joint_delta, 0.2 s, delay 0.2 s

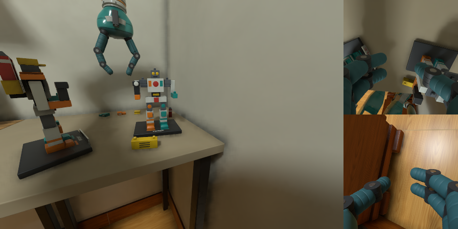R joints 41 -11 146 44 86 23 88, -127 -243 275, -62 -1 -78, 52 74 -42, 25, tips 0 -22 145, 12 21 147, -12 21 147. L joints 136 83 -96 102 -68 92 -5, 497 284 966, -4 3 -100, 63 -77 -5, 36, tips 0 27 146, 12 -26 147, -12 -26 147. Torso joints 370. Base. Head 16 17. Camera 183 26 938, 92 27 -29, 28 -96 0

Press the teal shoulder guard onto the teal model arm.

R498500498498498501503501t500501500i500500500m500500500 L441536439410460420636501t500500500i500500500m500499500 B500500500 E500500
